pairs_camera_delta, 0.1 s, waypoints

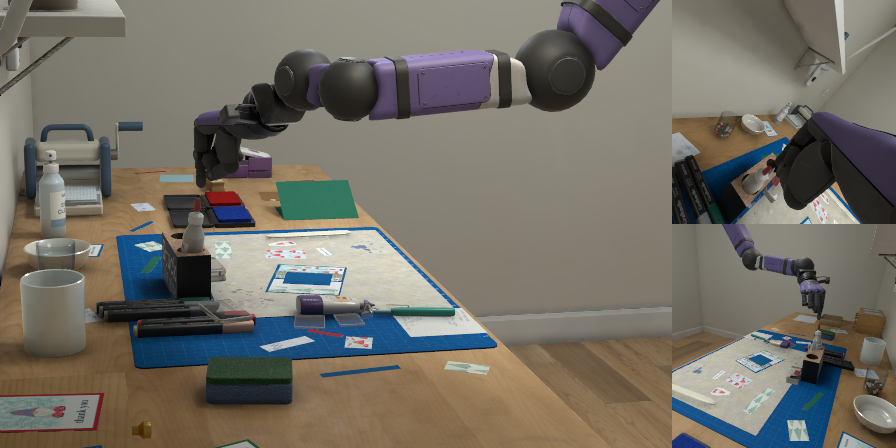R -179 -58 1521, -30 86 41, -61 -50 62, 0, tips 21 45 80, 18 49 119, 6 37 87, -9 31 78, -19 32 71. Camera 1240, 2 -97 -25

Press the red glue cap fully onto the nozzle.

position x=-1 y=+4 z=-3 thumb thumb_x=-1 thumb_y=+0 thumb_z=+0 index index_x=+0 index_y=+1 index_z=+0 middle middle_x=+0 middle_y=+0 middle_z=+0 ring ring_x=+0 ring_y=+0 ring_z=+0 little little_x=+0 little_y=+0 little_z=+0
